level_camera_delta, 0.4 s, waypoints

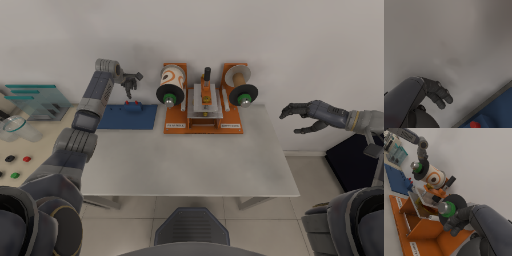R 353 408 313, -36 88 30, -67 -47 57, 60, tips 15 9 124, 24 84 125, 6 84 125, -10 40 66, -22 39 60. L -326 520 610, -14 99 0, -2 0 -100, 58, tips 15 -10 125, 24 -83 125, 6 -83 126, -10 -41 66, -22 -39 59. Base. Head 0 54. Camera 670, 0 81 58, 100 0 0

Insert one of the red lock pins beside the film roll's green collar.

R500500499500500500500t500500500i500500500m500500500r500500499l500500500 L499530503501499501501t500500500i500500500m501500499r500500499l500500500 B500500500
